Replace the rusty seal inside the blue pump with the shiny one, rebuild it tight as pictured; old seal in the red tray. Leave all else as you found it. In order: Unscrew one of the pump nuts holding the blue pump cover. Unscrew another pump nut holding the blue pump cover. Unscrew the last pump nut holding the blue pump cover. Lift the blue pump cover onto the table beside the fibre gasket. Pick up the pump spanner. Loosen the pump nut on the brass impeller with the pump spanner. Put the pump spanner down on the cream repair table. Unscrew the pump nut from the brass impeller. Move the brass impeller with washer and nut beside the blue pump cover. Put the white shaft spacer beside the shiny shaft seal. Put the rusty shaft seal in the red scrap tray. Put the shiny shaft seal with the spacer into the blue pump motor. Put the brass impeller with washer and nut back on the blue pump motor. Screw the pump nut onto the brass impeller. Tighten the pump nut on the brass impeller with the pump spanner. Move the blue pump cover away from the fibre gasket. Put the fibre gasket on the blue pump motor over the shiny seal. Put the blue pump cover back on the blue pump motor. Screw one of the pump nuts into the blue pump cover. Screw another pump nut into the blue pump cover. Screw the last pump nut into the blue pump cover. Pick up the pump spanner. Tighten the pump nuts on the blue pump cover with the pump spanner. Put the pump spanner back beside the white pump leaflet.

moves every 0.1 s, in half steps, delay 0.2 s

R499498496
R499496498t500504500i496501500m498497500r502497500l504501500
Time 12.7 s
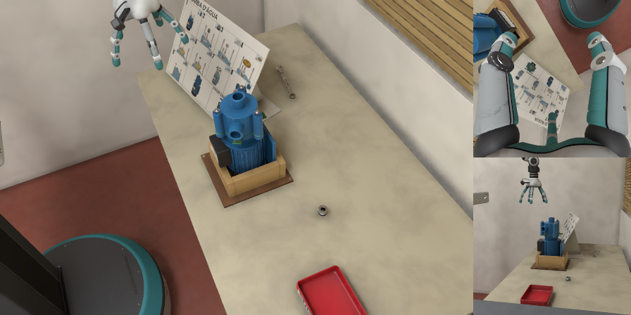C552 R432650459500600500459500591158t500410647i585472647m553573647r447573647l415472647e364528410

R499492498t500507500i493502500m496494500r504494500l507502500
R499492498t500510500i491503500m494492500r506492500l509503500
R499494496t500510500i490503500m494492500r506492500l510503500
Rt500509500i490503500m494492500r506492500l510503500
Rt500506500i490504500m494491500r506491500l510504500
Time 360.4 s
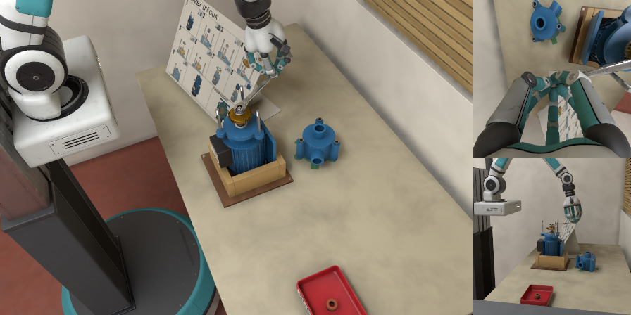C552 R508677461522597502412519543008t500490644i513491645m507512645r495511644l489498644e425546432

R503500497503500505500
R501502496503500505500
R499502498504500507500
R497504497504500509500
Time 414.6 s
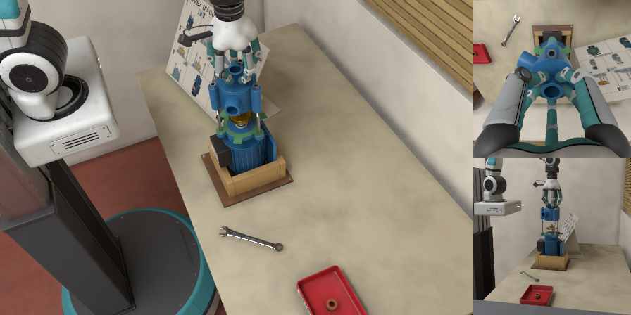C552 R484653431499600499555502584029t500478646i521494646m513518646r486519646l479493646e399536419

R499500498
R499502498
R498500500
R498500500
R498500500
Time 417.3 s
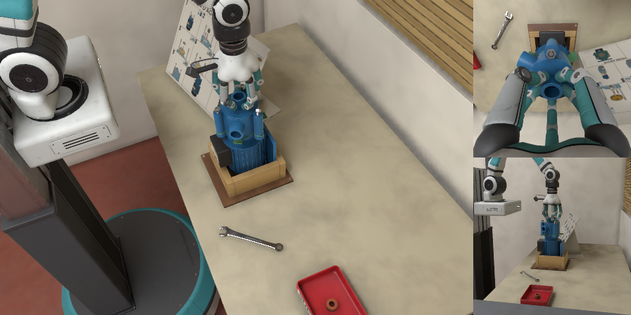C552 R485673431499600498555502584029t500478646i521493646m513518646r486519646l479493646e413540421

Rt500511495i484503492m491488493r509487493l515505493
Rt500499500i500500501m500500501r500500501l500501500
Ri501500500m500501500r500501500l499500500
Rm500501499
Rt500500499i500500499r500500499l500500499
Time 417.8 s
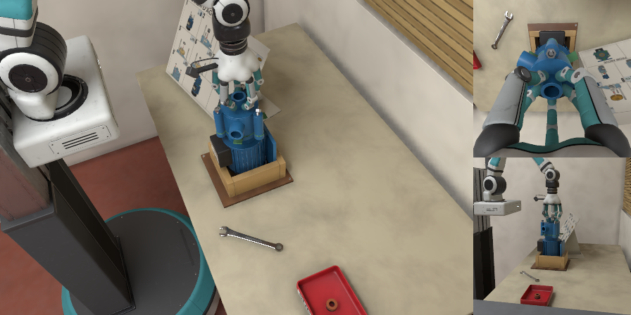C552 R485673431499600498555502584031t500476647i522493647m514518647r485520647l477492647e413540421

Rt500499499i501500499m501501499r499501499l499500499
Ri501499499
Rm501501500
hold
Rm499500500
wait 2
R499478498t500499500i501500500m501501500r500501500l499500500
R499460498500498500500t500501500i500500501m501501501l501501500
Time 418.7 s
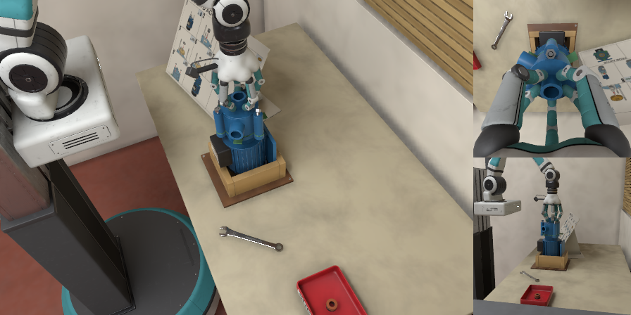C552 R485674431499600498555502584035t500474646i524492646m514520645r484521646l475492646e413540421

R501462496500486500500t500504500i496501500m499498501r502497500l504502500
R504476493502472500500t500508500i493503500m496494501r504494501l508503500
R509486490502450500500t500510500i490504500m494491500r506492501l510503500
R514488487503430503500t500511500i489504500m493490500r507491500l511503500
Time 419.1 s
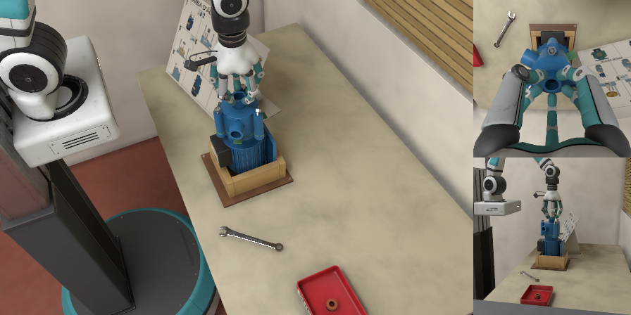C552 R485668431499600498551502586035t500475646i524492647m515521646r484522646l476492646e409538420

R516490485503416503500t500504500i495501500m497495500r506491500l505501500
R518488484504410501500t500504500i495501500m497496500r503495500l505502500
R516488483506406501500t500502499i496501498m498497498r502497498l503501498
R517488482506404501500t500512494i483506490m490486490r509488490l516505490
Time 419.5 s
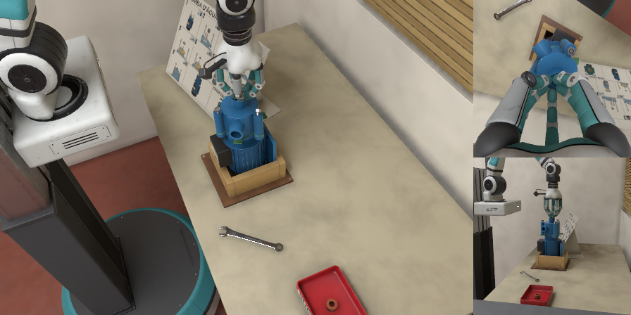C552 R488665428498600500506500600012t500487646i513496647m509512647r491512647l486495647e410539419

R519488482506404501500t500502500i498501500m499498500r501499500l502501500
R518486484506404499500t500501500i497501499m498497499r502497499l503501499
R516488485506408499500i497501498
R514490487505420497500t500501500i499500500m500499500r501499500l501500500
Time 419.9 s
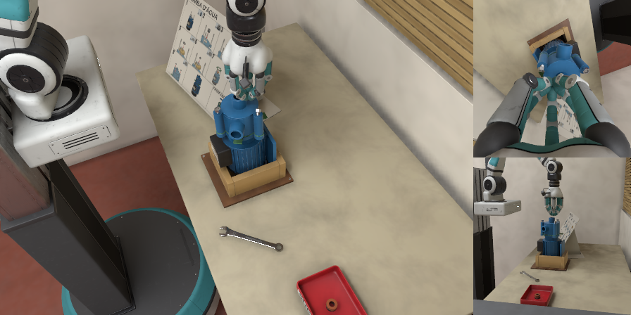C552 R492663425496600502439496579005t500490645i510497646m506509645r494509645l490497645e413539418

R509492488504436499500
R506492491504456499500t500501500
R503496495502474499500
R501498496500484498500i499500499
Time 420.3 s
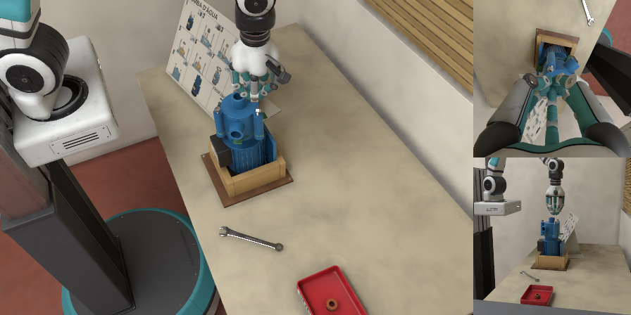C552 R495661422495600504405494532008t500488647i511496647m507510647r493510647l488496647e415540417

R500498498500492500500
hold
R499498498
hold
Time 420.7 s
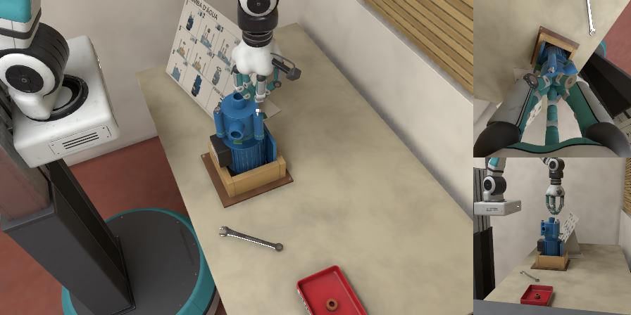C552 R496661422495600504402494518008t500488647i511496647m507510647r493510647l488496647e415540417

hold
hold
R498512500t500499499i501500499m500501499r499501499l499500499
R497528497t500495499i505499499m502504499r497504499l495499499
R497536497502498499500t500492500i507498500m504506500r495506500l493498500
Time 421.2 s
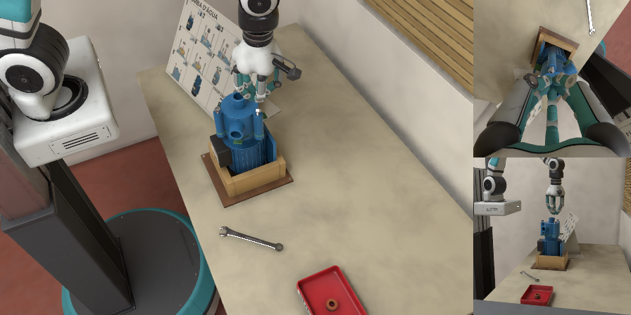C552 R496661422495600504402494518008t500488647i512496647m508510647r493510647l488496647e415540417

R497532497m504505500
R497518497500500500500
Rt500499500i502499500
R498498500
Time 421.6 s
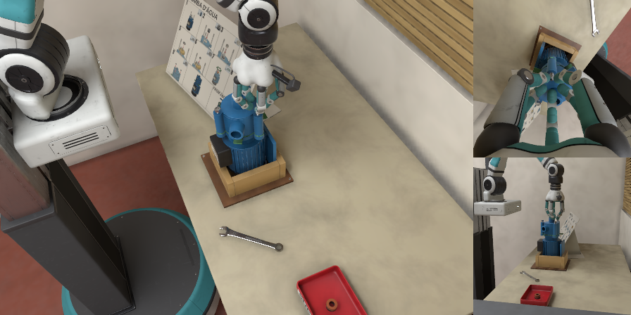C552 R496668422495600505402494517021t500480647i518494647m511515647r489515647l482494647e419542417

R498498500
R498500500
R498508500
R498516500
R499520498
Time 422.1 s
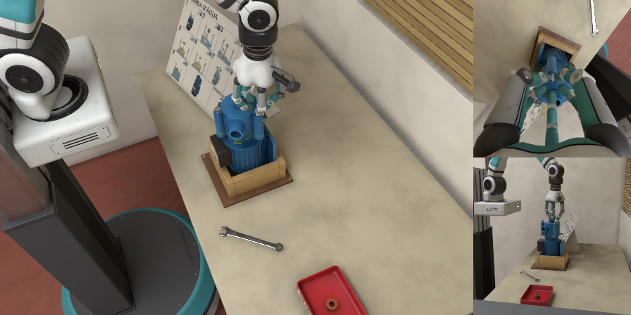C552 R496669422495600505402494517023t500480647i519494647m512516647r488516647l481494647e420542417

R499520498
R499516498
R496514499
Rr499505501
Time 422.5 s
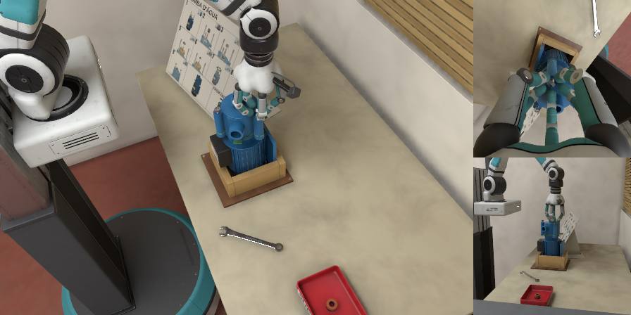C552 R496673421495600505402494517021t500480647i519494647m512516647r489513646l481494647e422543417

hold
Rt500502500i498501500m499499500r500503502l502501500
Rt500505500i495502500m497496500r502501502l505502500
Rt500505500r502500502l506502500
Rt500505500i495502500m497496500r502499501
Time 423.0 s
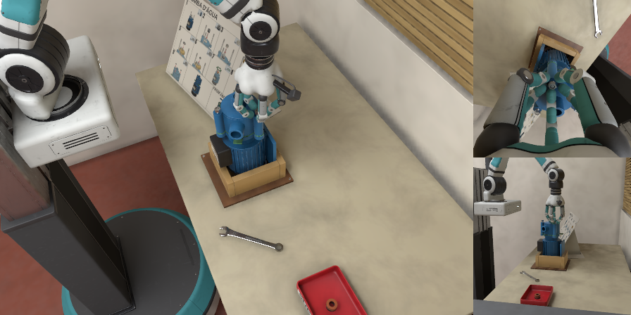C552 R496674421495600505402494517020t500480647i519494647m512516647r490511645l482494647e423544417

Rt500503499i496501498m497497498r503499499l505501498
Rt500505497i492502496m495494496r505496497l508502495
Rr504496496
Ri494502496m497496497
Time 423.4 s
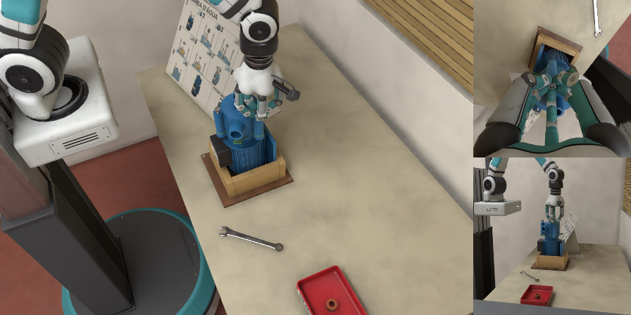C552 R496674422495600505402494517010t500486647i514496646m508511646r492510646l488496647e423544417

Rt500502499i496501498m499498499r502498499l503501498
Rt500501500i499500500m500499500r501500500l501501500
Rt500499500i501500500m500501500r500501500l499500500
Rm500501500r500501500
Rt500499500i501500500m501501500r499501500l499500500
Rt500499500m501501500r499502500l499500500
Rt500498500i502499500m501501500r499503500l498499500
Rr499503500
Rt500499500
Rr499504501
Rr498504501
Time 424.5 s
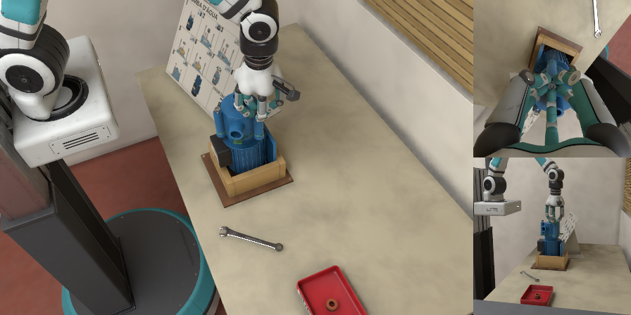C552 R496674421494600505402494517014t500483646i516495646m509513646r491510645l485495646e423544417

hold
Rr498504502
Rr498505502
R496486501
R496472501t500501500i499500500r498506502l501501500
R498458500t500505500i496501500m498497500r499503501l504502500
R500450500m498497501
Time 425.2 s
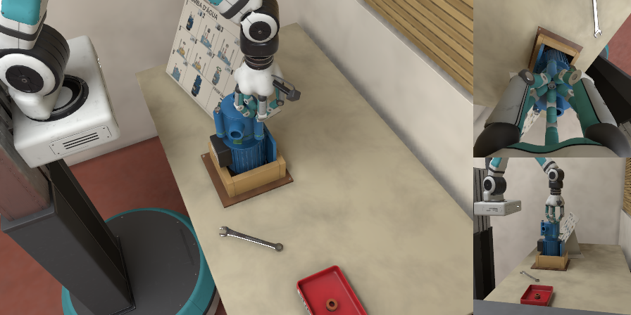C552 R496673421494600505402494517016t500483646i517494646m509513646r490511645l485495646e423543417

R500454500t500505500i495502500m498497500r500500501l504501500
R500464500t500501499i498501499m500499499r501498499l502501499
R500476498t500504498i494502497m497495497r505494497l507502497
R499486498t500501500i498501500m499499500r502498500l502500500
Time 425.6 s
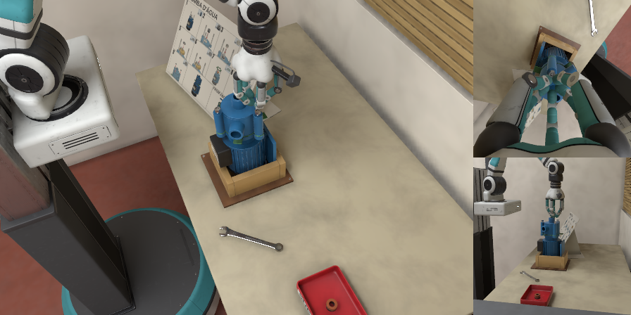C552 R496664422495600505402494517013t500488647i513495647m507511647r489515646l488496647e417541417

R498494500m500499501r502498501
R498496500r501498501
Ri498500499r500499500l502500499
Rr502497500l501500500
